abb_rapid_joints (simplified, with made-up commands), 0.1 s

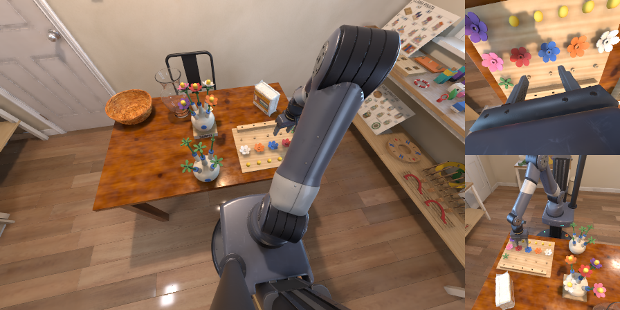R joints 25 38 94 8 46 -42, 468 -169 126, 8 7 -99, -20 98 5, 63. Torso joints 476. Base. Head -8 60. Camera 7 144 745, 50 -7 -86, -13 -99 0
MoveAbsJ [25.2,38.1,94.0,7.7,45.5,-41.9], v10, fine, tool0;
g_MoveTo 63.0;
Set_torso [475.8];
Set_base [0.0,0.0,0.0];
Set_head [-7.6,59.7];

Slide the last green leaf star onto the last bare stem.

MoveAbsJ [27.6,45.3,85.1,4.6,47.7,-39.6], v400, fine, tool0;
